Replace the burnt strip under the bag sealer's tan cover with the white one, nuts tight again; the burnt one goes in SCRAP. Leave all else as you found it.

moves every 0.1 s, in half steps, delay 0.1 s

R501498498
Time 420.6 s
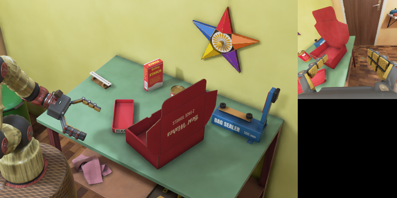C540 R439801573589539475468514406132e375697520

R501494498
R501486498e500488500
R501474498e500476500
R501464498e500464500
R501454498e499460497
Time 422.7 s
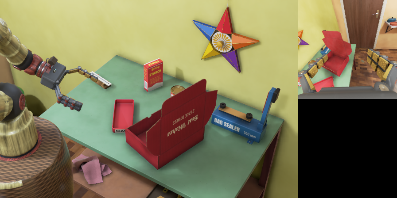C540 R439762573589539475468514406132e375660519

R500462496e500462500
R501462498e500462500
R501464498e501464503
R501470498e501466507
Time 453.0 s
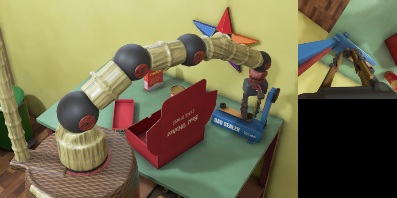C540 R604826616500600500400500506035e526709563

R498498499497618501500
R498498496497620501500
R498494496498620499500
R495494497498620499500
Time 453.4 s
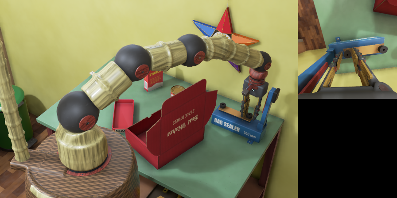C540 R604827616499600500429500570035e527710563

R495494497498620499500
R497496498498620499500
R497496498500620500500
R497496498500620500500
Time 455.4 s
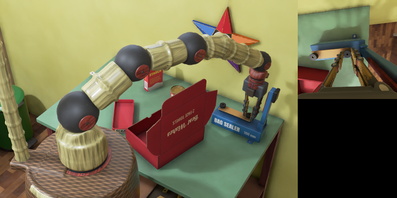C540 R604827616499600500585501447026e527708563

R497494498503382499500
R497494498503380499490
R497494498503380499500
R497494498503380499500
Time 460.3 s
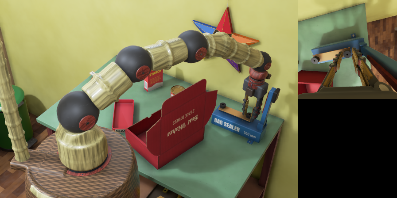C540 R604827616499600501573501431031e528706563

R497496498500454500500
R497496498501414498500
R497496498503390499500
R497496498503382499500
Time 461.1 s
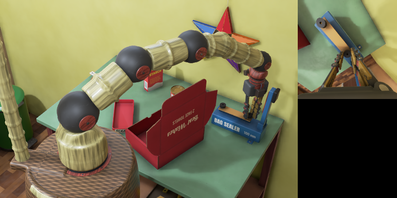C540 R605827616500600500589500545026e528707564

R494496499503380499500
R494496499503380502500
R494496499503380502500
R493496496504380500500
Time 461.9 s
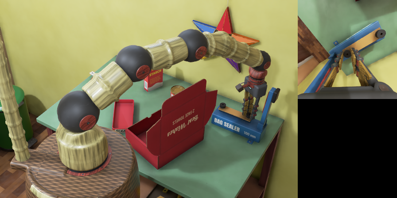C540 R605826617501600500437501578026e527706564

R493490496502380504500
R494488494501380503500
R494488494501382503500
R494486494501392503500
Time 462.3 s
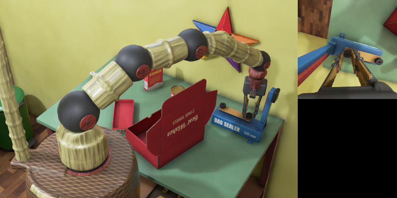C540 R604826617500600500401500516026e527705564

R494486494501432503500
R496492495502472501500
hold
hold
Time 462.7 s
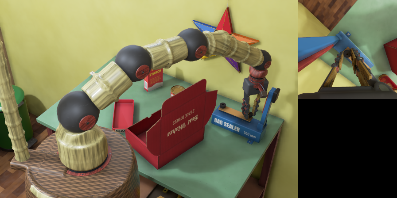C540 R604825616500600501403500475026e527705564

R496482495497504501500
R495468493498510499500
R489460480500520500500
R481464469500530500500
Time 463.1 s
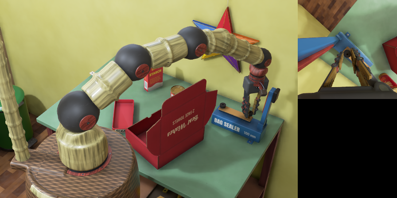C540 R604822616500600500402500479027e527703563

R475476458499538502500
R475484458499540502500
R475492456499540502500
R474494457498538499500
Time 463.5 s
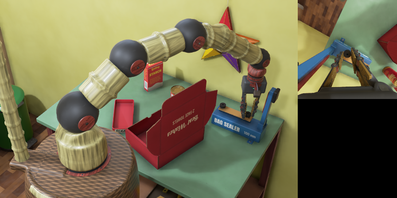C540 R599818607499600501400499508027e525692558

R473496455498540499500
R473496455500540500500
R473504455499540502500
R474512457499538502500
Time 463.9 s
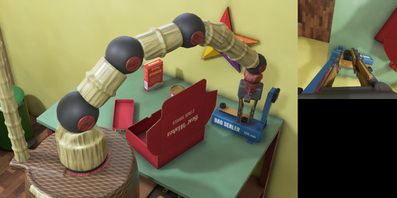C540 R595818599500600501405500532026e523686555

R475524463497538501500
R481530469498538499500
R481536473498540499500
R485538478500540500500
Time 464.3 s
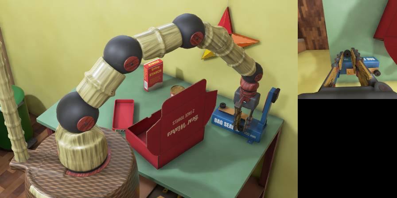C540 R591825592500600500419500559026e523685552

R488542481500540500500
R488544484500538500500
R493544489500538500500
R493544492500538500500
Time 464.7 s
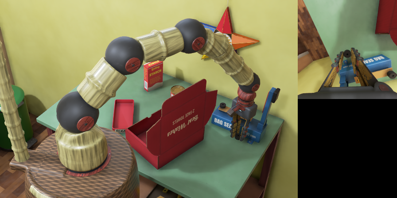C540 R589833589499600500436499577026e524689552

R494546494500540500500
R496544495499538497500
R494538494498532499500
R495530497500526500500
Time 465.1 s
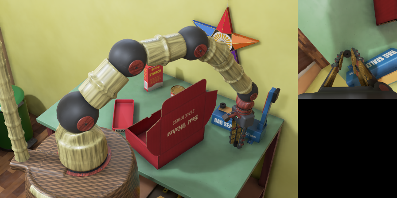C540 R589843588499600500459500591026e527696553

R497522498
R498516499501506498510
R497508498501500498509
hold
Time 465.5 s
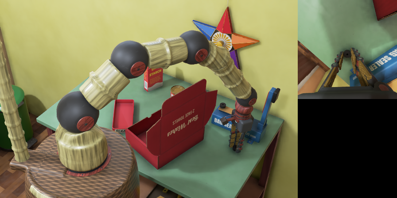C540 R589849588499600500467500595026e528701553

R497494498500500500500
R498494499
hold
hold
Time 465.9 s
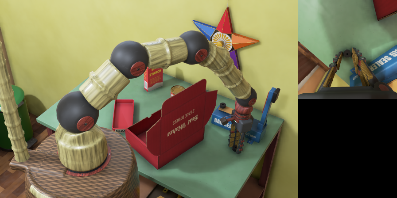C540 R588849588499600500467500595035e528701553

hold
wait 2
R497478498
R497460498501504498500
R500448500502516497500
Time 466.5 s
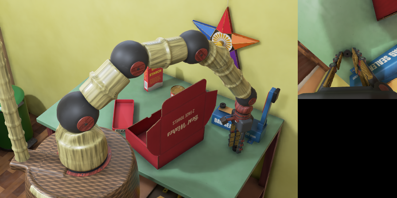C540 R588847588499600500467500595035e528700553

R498450499502528497500
R500446500503536495500
R502444504504538493500
R501444505507540492500
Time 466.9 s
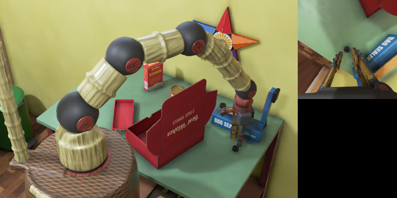C540 R589837588503600502487498599035e525691552

R501444505508540493500
R502444508508540493500
R505446512508538493500
R506450517508538493500
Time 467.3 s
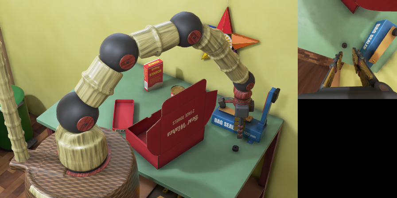C540 R590826590509599506514492599035e521682550

R510452519509538496500
R511454525509540496500
R510456531509540496500
R504462537510538499500
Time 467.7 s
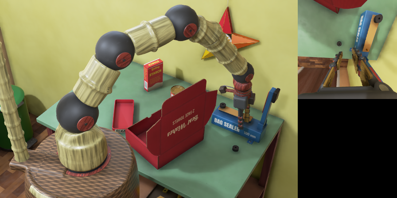C540 R592817595515598509540485590035e517676550

R500466541511538501500
R494472543510538503500
R489476544508540502500
R483480546506540506500
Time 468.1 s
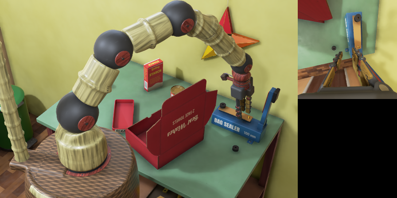C540 R592811605517598512566480573035e514673553

R479484545507538508500
R477486544506538510500
R475490543503538511500
R475494543501538510500
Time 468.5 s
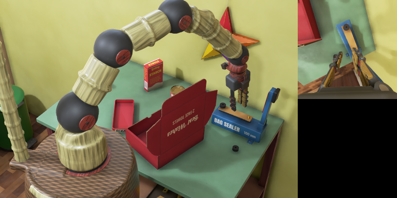C540 R588809613514598511582482554035e513674557

R473500542500538512500
R473504542500540512500
R476504542499540511500
R475510539497538510500
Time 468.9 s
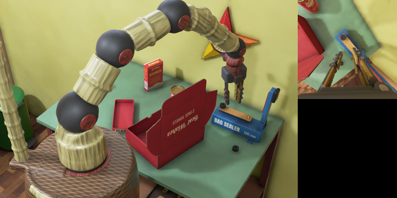C540 R584810622509599508595489529035e512677562

R475516536497538510500
R477524535497538510500
R480528530497538510500
R484534523496538507500
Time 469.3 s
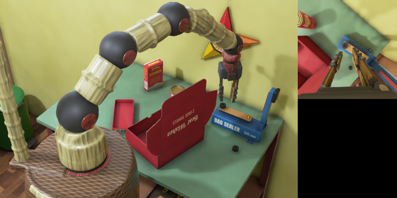C540 R579814630503600503600497503035e512684569

R487538515495538504500
R491540508498532503500
R494536503499522502500
R497528498
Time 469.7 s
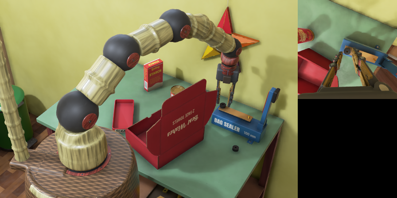C540 R578823633500600500598500479035e514693573

R498522496500504500484
hold
hold
R497496498
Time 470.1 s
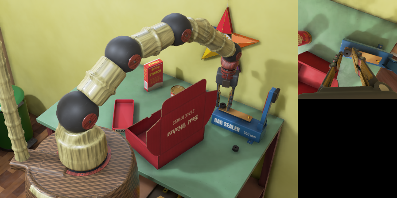C540 R578827633499600500597501476033e515697574

hold
hold
hold
hold
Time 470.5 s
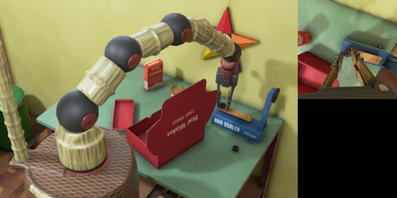C540 R578827633499600500597501476026e515697574

R497496498500492500490
R497496498500454500500
R497496498502414501500
R497496498503388499500
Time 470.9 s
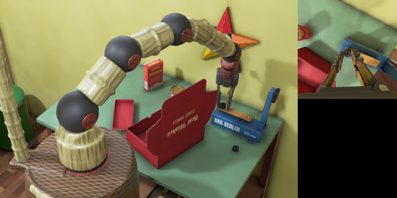C540 R578827633499600500600501495026e515697574

R497496498503382499500
R497496498503380499500
R497496498503380499500
R495496497503380499500
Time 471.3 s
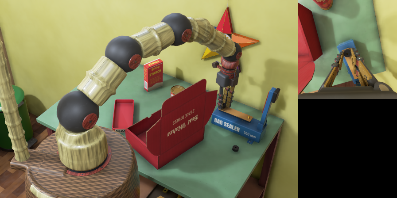C540 R578827634500600500572500570026e515697574

R494496499503380499500
R494496499503380502500
R492496498503380502500
R493496496503382502500
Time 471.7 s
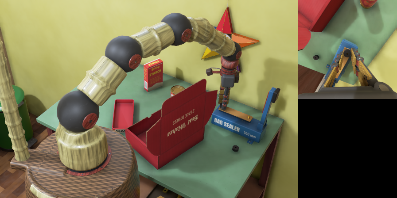C540 R578827634500600500496500600026e515697575

R493496496502390501500
R493496496502430501500
R494496494501472503500
R494496494501496503500
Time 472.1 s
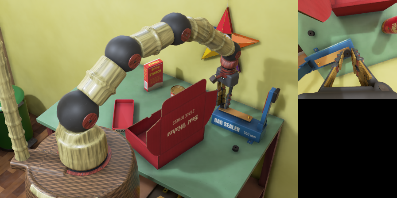C540 R578827634501600500439500579026e515697575

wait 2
R494498494501500503510
R494498494501500503509
R494500494501502503500
R494500494501512503500
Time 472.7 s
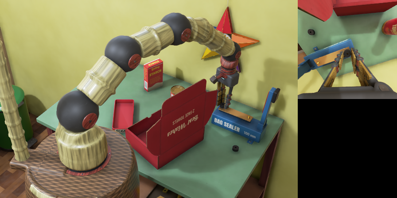C540 R578827634500600500438500578027e515697575

R497496498500546500500
R498496499498582499500
R498496499498606499500
R497496498499616502500
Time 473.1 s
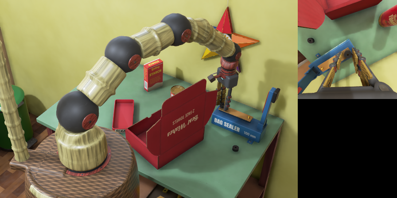C540 R578827634500600500463500593035e515697575

R498494496500620500500
R498494496498620499500
R498496496498620499500
R495496497498620499500
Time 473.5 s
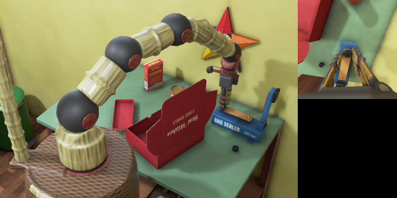C540 R578827634500600500543500590035e515697574

R495496497500620500500
R497494498500620500500
R497496498497620501500
R497496498497618501500
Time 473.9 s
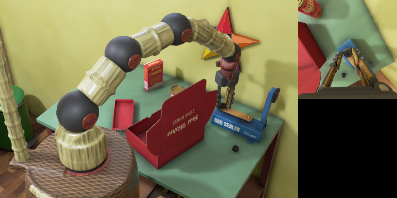C540 R578827633500600501598500519035e515697574

R496496500498614499500
R497494498499602497484
R497494498500564500500
R497496498
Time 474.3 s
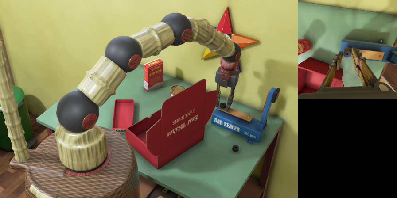C540 R577827634500600500588500453035e515696574

R497496498500502500500
R497496498500492500500
R498496499501458498500
R499496497501420498500
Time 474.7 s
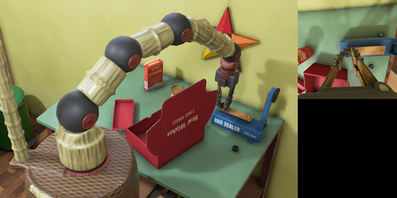C540 R577827634499600500583501445027e515697574

R499496497503394499500
R498496499502384501490
R498496499503380499500
R498496499503380499500
